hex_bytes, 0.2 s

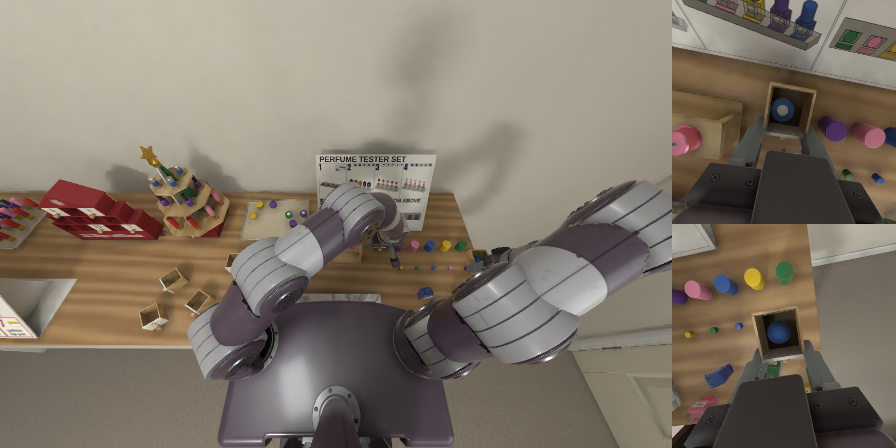R 458 668 264, 0 97 26, 100 0 1, 52. L 162 740 388, 0 97 25, 100 0 -1, 52. Base. Head 0 57. Camera 787, 0 84 54, 100 0 0

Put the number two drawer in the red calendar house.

8008008008008008008E986080068B8008008008DF800800800800800
